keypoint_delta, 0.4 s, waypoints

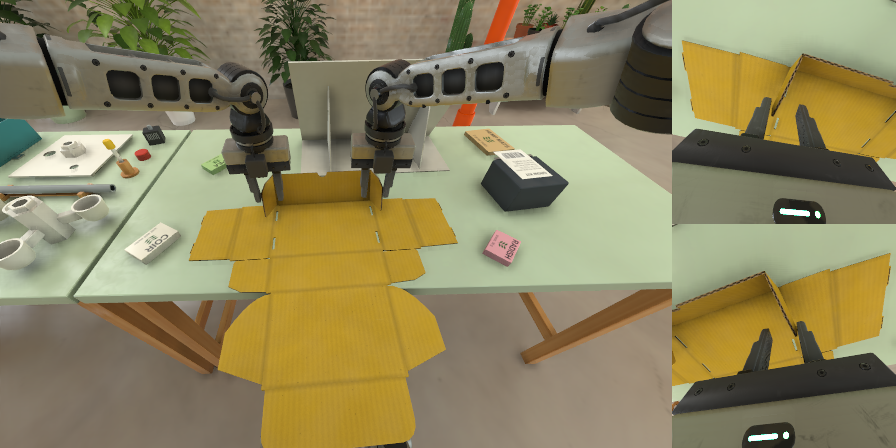R 84 352 414, 0 100 0, 100 0 -1, 36. L -142 352 401, 0 100 0, 99 0 12, 36. Base. Head 0 48. Camera 426, 0 74 67, 100 0 0

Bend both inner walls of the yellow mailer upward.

R558466489466496495509504502 L443466482535496500491504501 B500500500 E500500
